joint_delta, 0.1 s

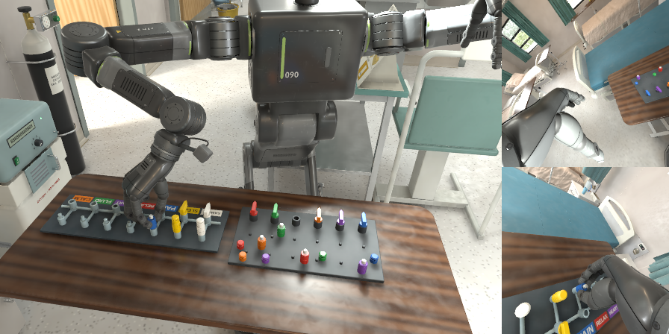R joints 106 68 -115 120 -127 90 -67, 431 -385 924, 1 1 -100, 53 -85 0, 7, tips 14 35 124, 23 58 125, 6 57 124, -10 40 63, -21 40 57. L joints 120 65 -65 121 95 -106 56, 352 268 1226, 0 0 -100, -100 0 0, 96, tips 15 12 123, 21 -106 124, 4 -106 125, -13 -107 122, -28 -104 102. Torso joints 285. Base. Camera 1052 -239 1476, -82 8 -57, 9 100 0

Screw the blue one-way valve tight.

R458400544388635652759493t503519494i499491497m500494497r500500499l500500498 L500499500500500500500500 B500500500
